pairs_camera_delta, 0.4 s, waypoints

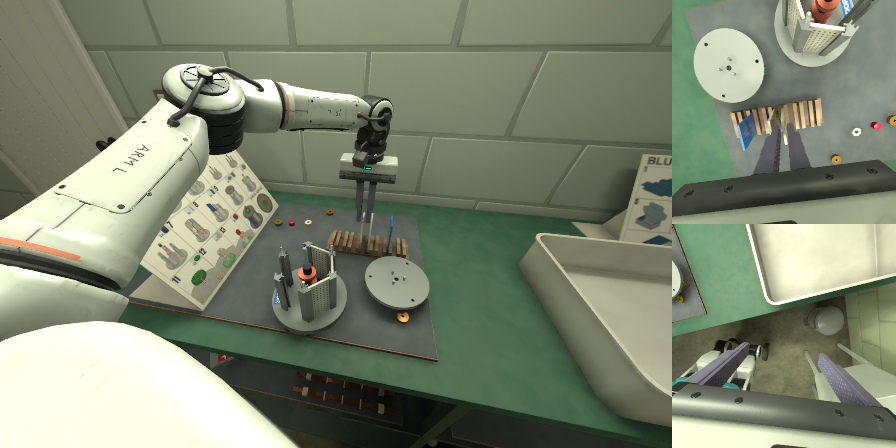R 462 162 118, 0 79 62, 85 33 -42, 128. L 75 -20 612, 0 79 62, -98 -13 16, 13. Head 32 38. Camera 490, 0 -79 -62

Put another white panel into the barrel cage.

R: rotation rx=+0.0 ry=+0.8 rz=+0.6 | L: position x=+0 y=+7 z=+7
